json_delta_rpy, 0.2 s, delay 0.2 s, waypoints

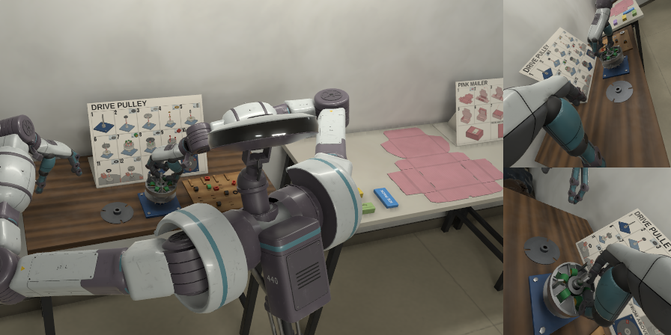R 687 -116 96, 9 -8 -99, 88 48 4, 6, tips 24 39 133, 27 76 136, 9 55 85. L 784 217 152, 0 0 -100, -23 97 0, 119, tips 22 14 152, 30 -129 154, 5 -130 155. Camera -622 759 1326, 58 -57 -59, -62 -77 13

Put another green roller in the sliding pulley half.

{"right": {"position": {"x": -0.6, "y": -0.3, "z": -0.6}, "rotation": {"roll": 0.1, "pitch": 0.4, "yaw": 0.1}, "grip": 0.11, "thumb": {"thumb_x": 0.0, "thumb_y": -5.4, "thumb_z": 0.5}, "index": {"index_x": -0.7, "index_y": 2.5, "index_z": -1.0}, "middle": {"middle_x": 0.0, "middle_y": 0.0, "middle_z": 6.7}}, "left": {"position": {"x": -0.8, "y": -0.6, "z": 0.2}, "thumb": {"thumb_x": 0.0, "thumb_y": 0.2, "thumb_z": 0.1}, "index": {"index_x": -0.1, "index_y": 1.3, "index_z": 0.7}, "middle": {"middle_x": 0.0, "middle_y": 0.1, "middle_z": 0.0}}}
